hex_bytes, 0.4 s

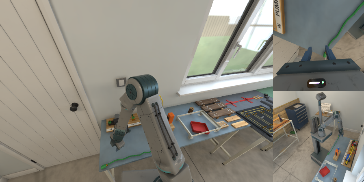R -158 740 321, -27 96 -1, 67 18 -72, 46. Base. Camera 845, 0 59 81, 100 0 0

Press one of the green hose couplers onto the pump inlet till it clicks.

4FE92595775F56BA8495A800800800
